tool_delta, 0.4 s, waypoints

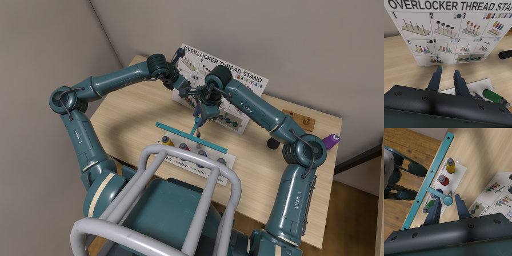R -11 674 364, -30 95 -9, -28 0 96, 33. L -60 691 530, 35 88 31, 66 0 -75, 29. Base. Camera 963, -5 90 44, 100 5 0

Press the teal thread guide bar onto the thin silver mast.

R505494477500500500527 L500500500500500500531 B500500500
